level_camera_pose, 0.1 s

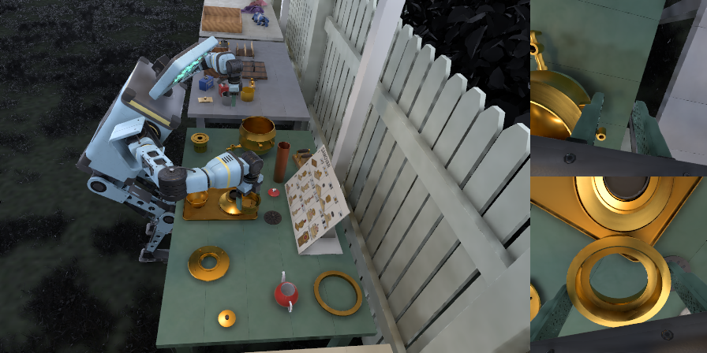R 26 1021 981, 0 100 0, 65 0 76, 105. L -87 935 1632, 0 100 0, -8 0 100, 35. Base. Camera 1155, 6 67 74, 100 -9 0
R506755495500600500565500576105 L478734658500600500492500600035 B500500500

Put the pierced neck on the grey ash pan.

R499753508500600501565500576095
